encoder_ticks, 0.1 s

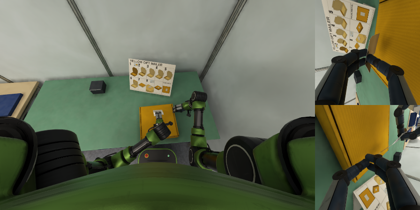R joints 6 -1 107 11 -107 -94, 449 -136 133, -1 77 -64, -1 64 77, 0, tips 0 -4 144, 12 4 146, -12 5 146. L joints -58 -13 119 -20 -95 60, 402 -5 167, 88 11 -46, -46 -5 -89, 0, tips 0 5 143, 12 -7 145, -12 -7 146. Torso joints 706. Base. Head 0 62. Camera 97 -1 893, 47 0 -88, 0 -100 0
2120,2038,3263,2169,831,975,0,0,-4,144,12,4,146,-12,5,146,1394,1898,3405,1816,962,2735,0,0,5,143,12,-7,145,-12,-7,146,706,0,0,2048,2048,2753

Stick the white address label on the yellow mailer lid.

2109,2041,3261,2163,831,980,0,0,-4,144,12,2,146,-12,5,146,1335,1908,3395,1810,938,2788,0,0,-5,139,12,2,142,-12,3,141,706,0,0,2048,2048,2753
